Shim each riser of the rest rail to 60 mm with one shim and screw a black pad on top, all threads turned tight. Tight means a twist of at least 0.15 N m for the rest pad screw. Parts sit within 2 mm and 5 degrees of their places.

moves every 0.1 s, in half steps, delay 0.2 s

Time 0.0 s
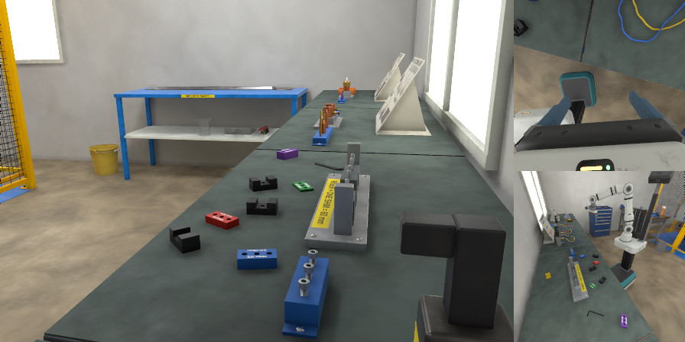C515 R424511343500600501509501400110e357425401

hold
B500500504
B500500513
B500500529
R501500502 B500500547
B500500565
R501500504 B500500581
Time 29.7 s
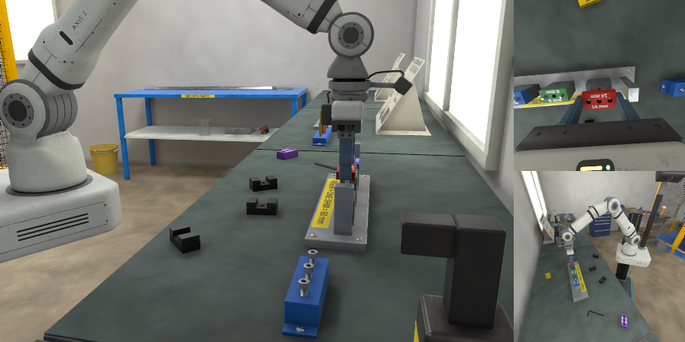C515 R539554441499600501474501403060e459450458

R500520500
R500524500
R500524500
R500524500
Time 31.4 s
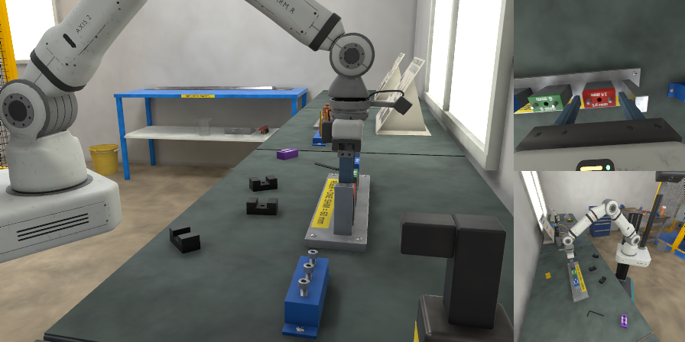C515 R539560441498600501474501403071e462453457

R479436512500526500505
R464464520500540500500
R453490526500550500500
R448512529500558500500
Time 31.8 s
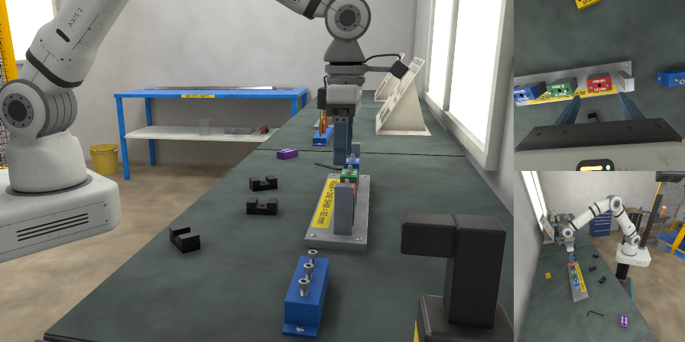C515 R537546442499600501466501406071e455446459

R446524530500562500500
R445532532500564500500
R442536531500564500500
R444536530500564500500
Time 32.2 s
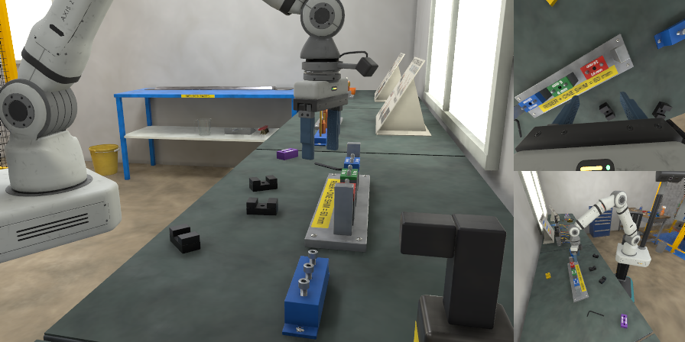C515 R527547448499600501434500425076e448441462

R444536530500564500500
R445536532500564500500
R442538531500562500500
R444540530500562500500
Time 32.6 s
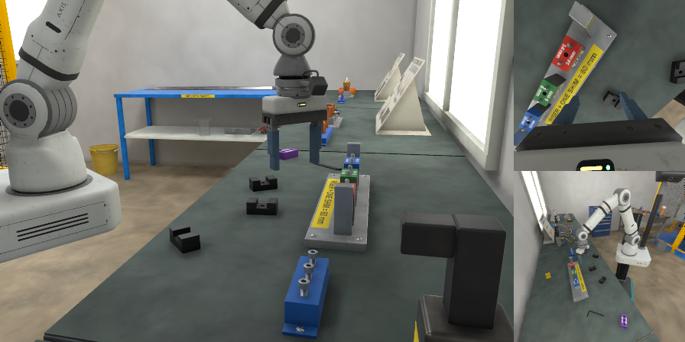C515 R517553453500600501410500456076e443437464

R448542529500558500500
R460538521500546500500
R475532513501528502500
R489518505501514502500
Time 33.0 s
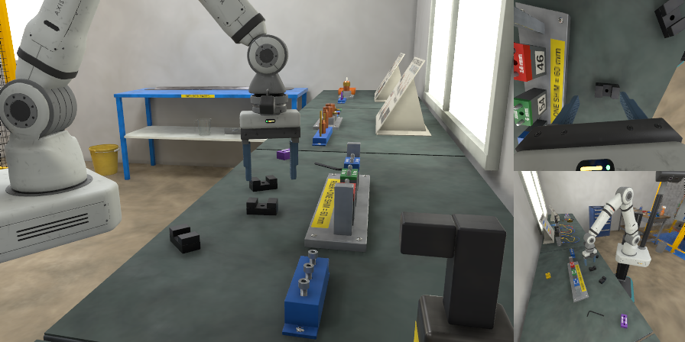C515 R504562460500600500400500503076e440435467

hold
hold
R500500500
hold
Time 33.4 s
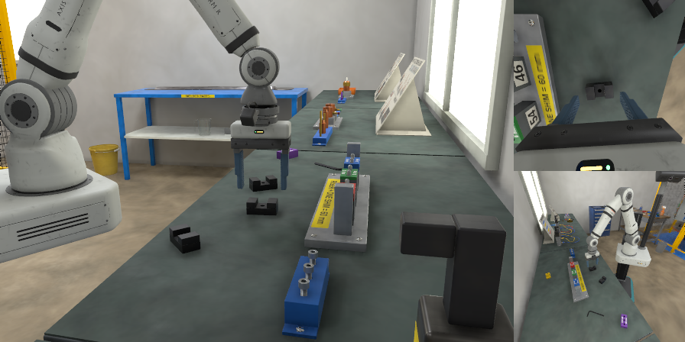C515 R501566462499600500401499517076e441436467

hold
hold
R501518502500498500500
R501538502
R501550502502498499500
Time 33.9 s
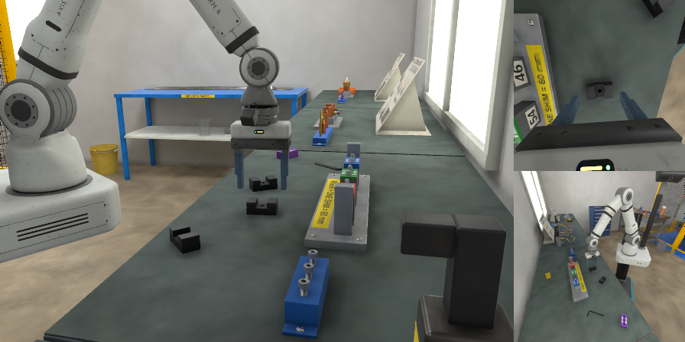C515 R501566462499600500401499517076e442436467

R500546500
R498534501
R500524500499500498473
R500512500
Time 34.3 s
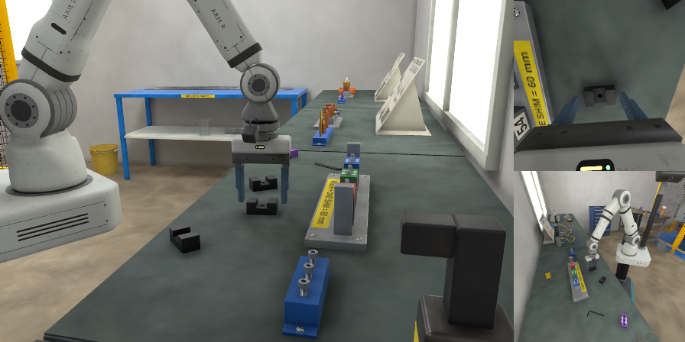C515 R501574462499600501401499515076e447440467

R500506500500500500500
R500502500
hold
hold
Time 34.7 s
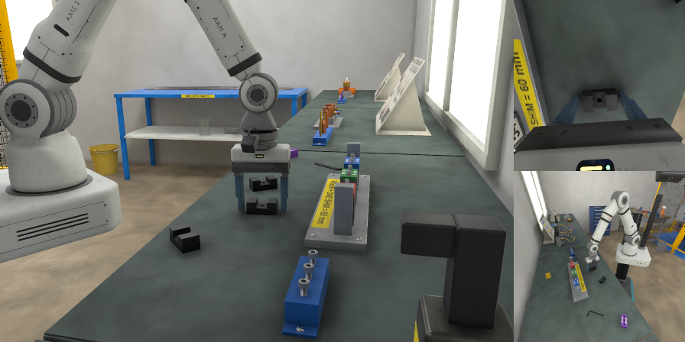C515 R501578462500600501401500515076e450441467

hold
hold
hold
hold
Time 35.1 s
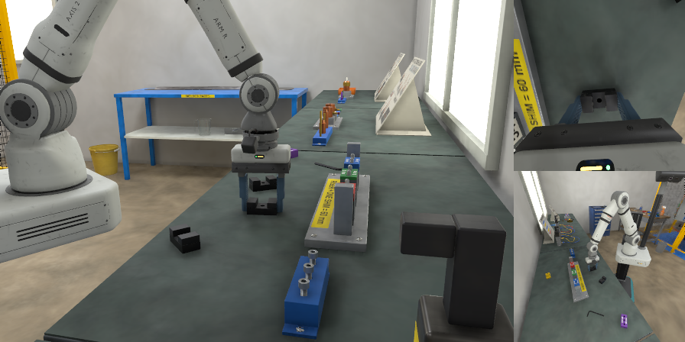C515 R501578462500600501401499515060e450441467

R502482499500498500490
R505462503500494500500
R520436511500482500500
R537422521500468500500
R559424531500452500500
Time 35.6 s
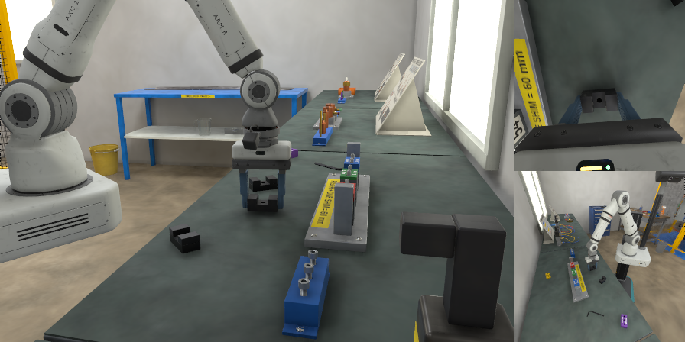C515 R502575463499600501401499514060e448440467

R571434540500442500500
R577448545500434500500
R579458546500432500500
R579462544499432498500
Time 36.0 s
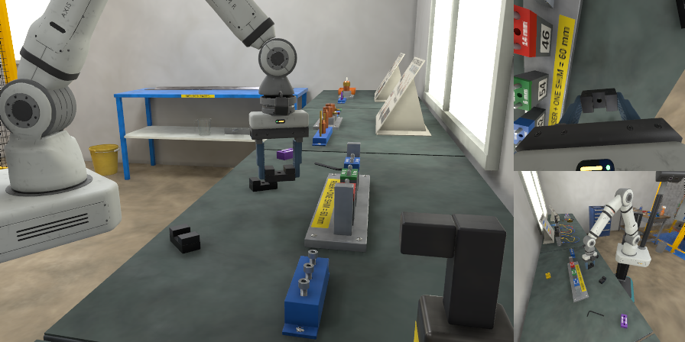C515 R512561468499600501401499484060e445438470

R579462544499434498500
R579460544500434500500
R579462544500434500500
R578468542500432500500
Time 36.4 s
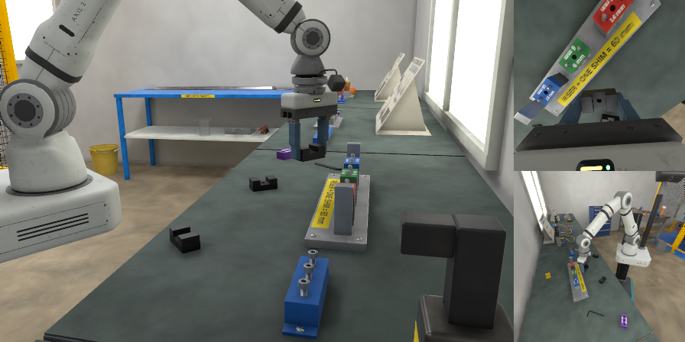C515 R528553477499600500419500441060e451442474

R576476541500434500500
R564496536500446500500
R549516528500458500500
R530528517499474498500
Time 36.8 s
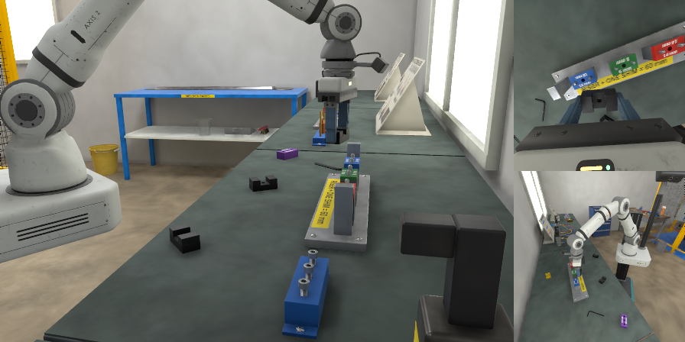C515 R544547485499600500455499411060e460450478

R514530506501488498500
R504520501
R500508500500500500500
hold
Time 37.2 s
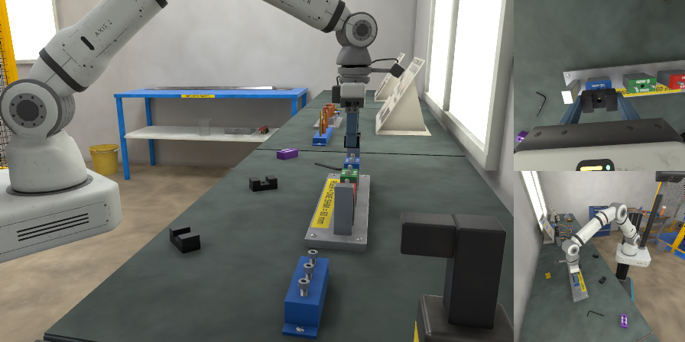C515 R551552489499600500474500403060e466456480

R498496501
hold
hold
hold
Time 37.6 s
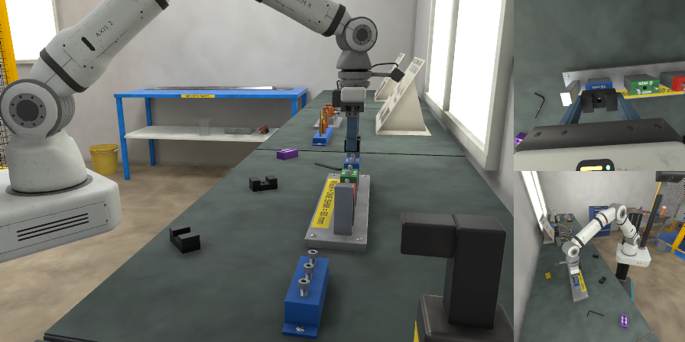C515 R551553489499600500474500403060e467457480

hold
R498504501
R498512501501500502500
R498520501
R500522500
R500520500
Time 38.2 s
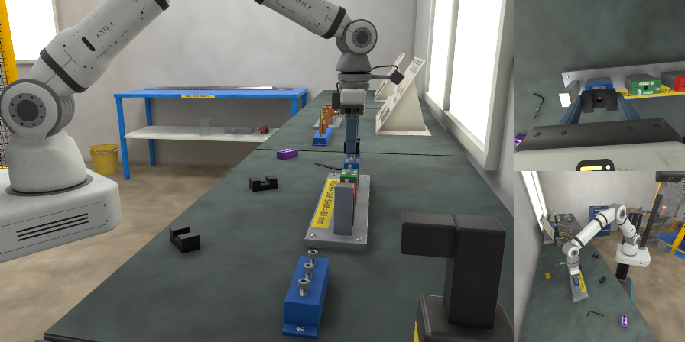C515 R551555490498600500474500403060e467457480

R500514500
R500508500
R500506500500500500511
R498504501
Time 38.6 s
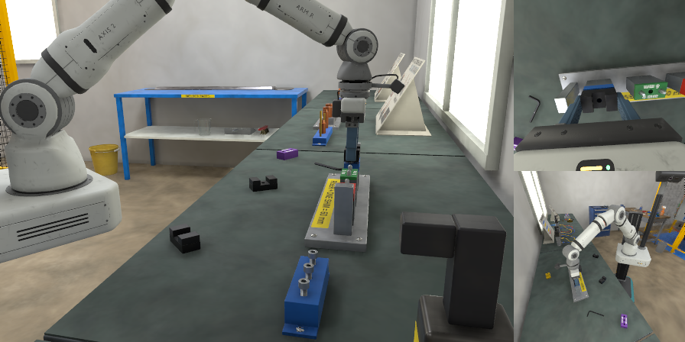C515 R551558490498600500474500403060e469459480

hold
hold
hold
hold
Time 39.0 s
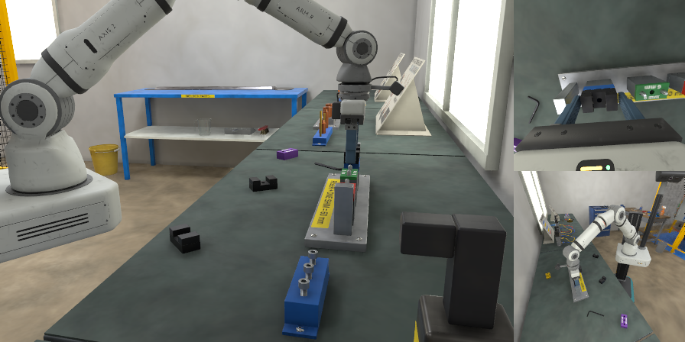C515 R551559490498600500474500403071e469459480

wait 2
R499482498
R499464498
R494440500500504500500
R482432503500510500505
R469440509500518500500
